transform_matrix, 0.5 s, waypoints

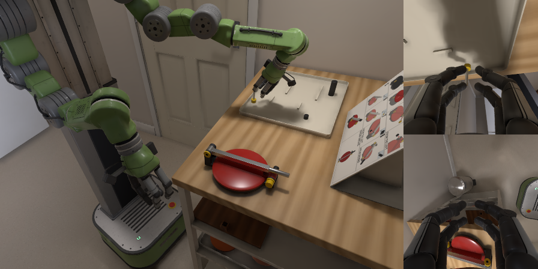R 560 -196 124, 34 0 -94, -94 0 -34, 14, tips 18 -15 147, 18 15 146, -18 14 147, -18 -15 147. L 488 453 82, -44 4 -90, -8 -100 0, 15, tips 19 15 147, 18 -16 147, -18 -16 147, -18 15 147. Base. Camera 941 -424 671, -52 56 -64, 77 63 -7
right matrix: 0.001 -0.939 0.344 0.560 -1.000 -0.001 -0.001 -0.196 0.001 -0.344 -0.939 0.124; gripper: 0.014; thumb: 0.018 -0.015 0.147; index: 0.018 0.015 0.146; middle: -0.018 0.014 0.147; ring: -0.018 -0.015 0.147
left matrix: 0.895 -0.078 -0.440 0.488 -0.069 -0.997 0.038 0.453 -0.441 -0.004 -0.897 0.082; gripper: 0.015; thumb: 0.019 0.015 0.147; index: 0.018 -0.016 0.147; middle: -0.018 -0.016 0.147; ring: -0.018 0.015 0.147
base: 0.000 0.000 0.000

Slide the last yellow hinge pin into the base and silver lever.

right matrix: 0.000 -0.939 0.344 0.559 -1.000 -0.001 0.000 -0.196 0.001 -0.344 -0.939 0.124; index: 0.018 0.015 0.147; middle: -0.018 0.015 0.147
left matrix: 0.873 -0.078 -0.482 0.483 -0.067 -0.997 0.041 0.465 -0.484 -0.004 -0.875 0.081
